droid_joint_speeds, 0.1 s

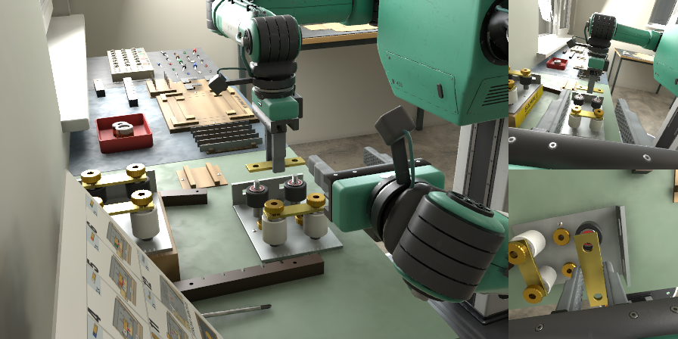R joints 92 0 -89 84 92 -91 90, 530 141 105, 0 1 -100, -10 -100 -1, 25. L joints 40 47 0 71 135 -110 -63, 569 436 231, -10 -99 -5, -100 10 1, 58. Torso joints 481. Base. Camera 879 964 504, -32 -85 -42, -93 37 -3

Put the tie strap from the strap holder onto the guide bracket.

[-0.06, 0.00, -0.03, 0.00, -0.05, 0.04, -0.01, 0.85, 0.04, 0.00, -0.01, 0.00, 0.01, 0.00, 0.04, 0.47, -0.023, 0.000, 0.000, 0.00]
